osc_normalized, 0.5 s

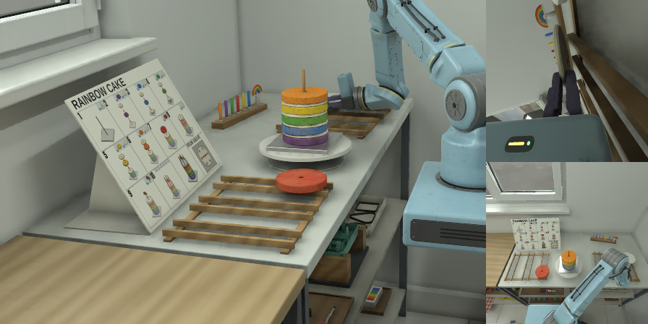R 502 -446 47, 97 -10 -21, -21 3 -98, 7. Base. Camera -19 1576 570, 35 -88 -31, -94 -35 -5

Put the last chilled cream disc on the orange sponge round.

[-0.049, 0.093, 0.330, -0.002, -0.207, 0.054, 0.78, 0.000, 0.000, 0.000]
